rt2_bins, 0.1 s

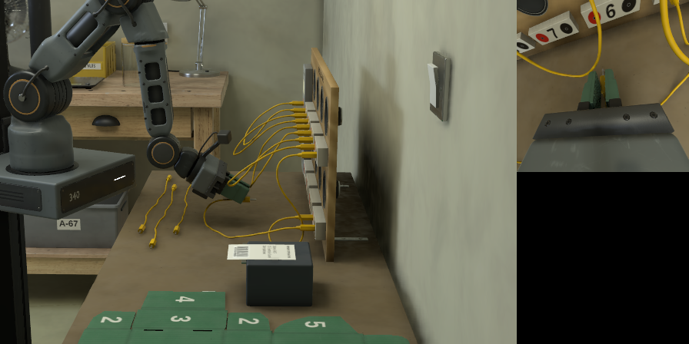R 497 114 70, 77 40 -50, 40 -91 -12, 11. Base. Camera 1282 -1488 568, -41 88 -25, 91 42 1

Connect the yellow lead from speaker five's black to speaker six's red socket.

0 145 136 128 128 128 128 255 128 128 128
